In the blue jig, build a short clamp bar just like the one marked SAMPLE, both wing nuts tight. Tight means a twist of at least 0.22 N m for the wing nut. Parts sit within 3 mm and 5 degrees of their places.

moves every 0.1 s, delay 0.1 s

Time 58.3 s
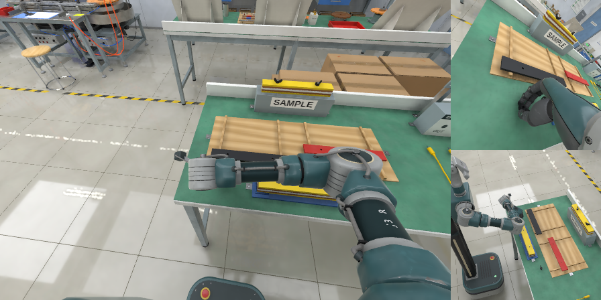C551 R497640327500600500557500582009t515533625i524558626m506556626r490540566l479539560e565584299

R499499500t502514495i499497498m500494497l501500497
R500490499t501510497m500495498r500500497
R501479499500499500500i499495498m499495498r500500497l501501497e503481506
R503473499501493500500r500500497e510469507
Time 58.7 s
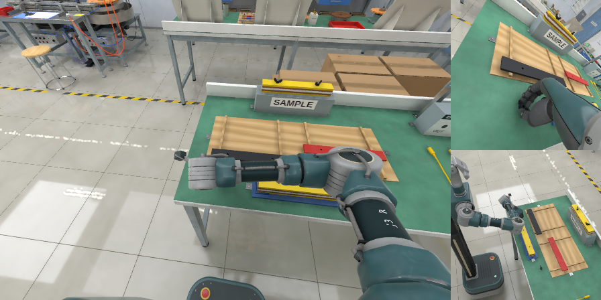C551 R497639327500600500557500582007t516536624i524559625m507556625r490540563l479539557e565583299

R505472499501485500500t500510497i499494498m499494497r500500497l500500498e518467503
R508474497500481500500r500500497l500500498e525473497
R510477497500480500500t500511497l500500498e528477493
R512481497500480500500m500495498r500501497l500501498
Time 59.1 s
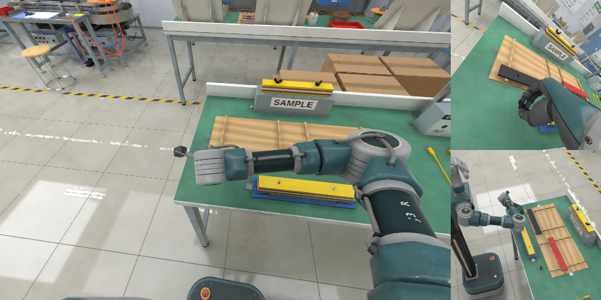C551 R500628327500600501542499591007t516535624i524559625m506556625r490540560l479540554e571571301

R515484497501481500500t500512496l500501498
R519488496501481500500e539493478
R523492496501480500500r500501499l500501499e543494472
R527496495500480500500i498493498m500494497l500501499e544493467
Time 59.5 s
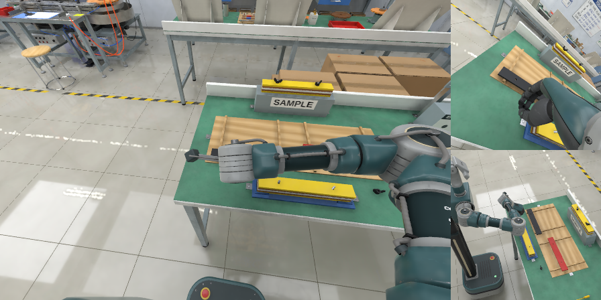C551 R506621326500600502515498599007t515536624i524559625m506556625r490541557l478541552e585565295

R528497495500481500500e543490464
R528499495500481500500t501513496r499502499e541490461
R527500495501480501500e536489459
R527500495501480501500e534489457
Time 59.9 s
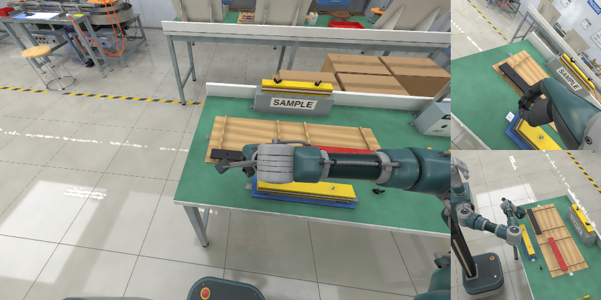C551 R517620324500600502487498599007t515535624i524559625m506556625r490542556l478542551e602562281

R528499495501481500500e530491457
R528499495500481500500e526491458
R527500495500480500500e521490461
R527500495500480500500
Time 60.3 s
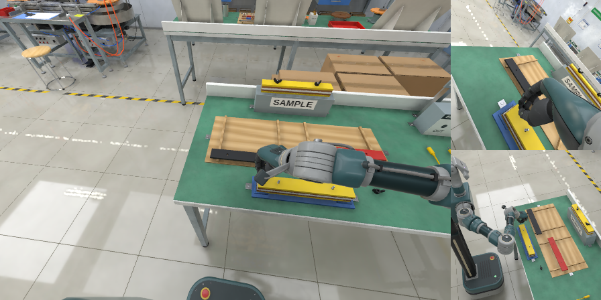C551 R529620323499600502460497592007t516536624i524559625m506556625r490543556l478542551e614557264

R526502495501481500500
R520507497501486501500
R513510498501491500500
R505508499500495500500
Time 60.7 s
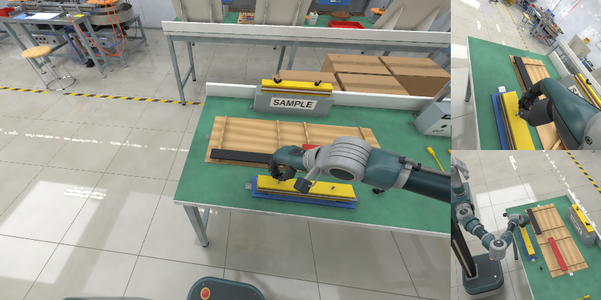C551 R540621321497600503438496579007t516536624i524559625m506556625r490543556l478542551e619555252

R501503499
hold
hold
R499502498
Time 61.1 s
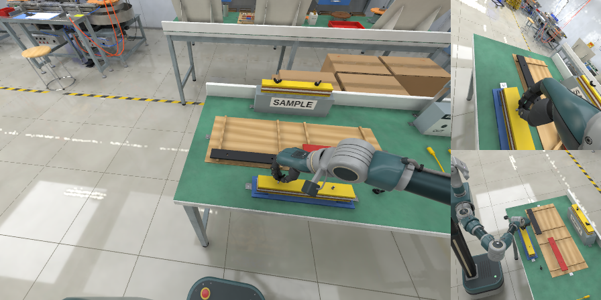C551 R541623321497600503435496576007t516536624i524559625m506556625r490543556l478542551e619555250

R499504498
R499505498499500500500
R499504499
R499505499
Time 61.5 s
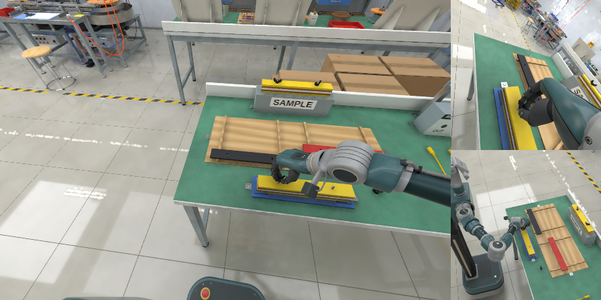C551 R542625321497600502435496576007t516536624i524559625m506556625r490543556l478542551e619555250

R499506499
R499506499
R499504500
hold
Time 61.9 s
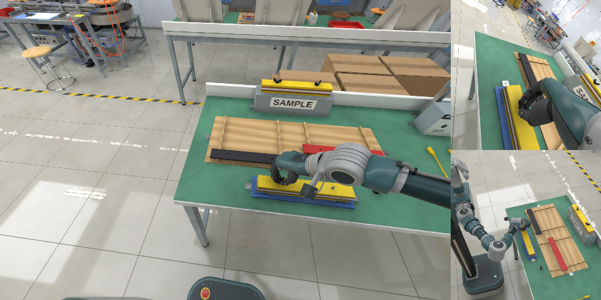C551 R542627321497600502435497576007t516536624i524559625m506556625r490543556l478542551e619556251

Rt500513496
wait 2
Rt500506498i499496499m500497499
Rt500500499i500500501m500499500
R499501499t500499500i500501500m500501500
Rt500499500i500502500m500502500
Rt500498500i500502499m500503500
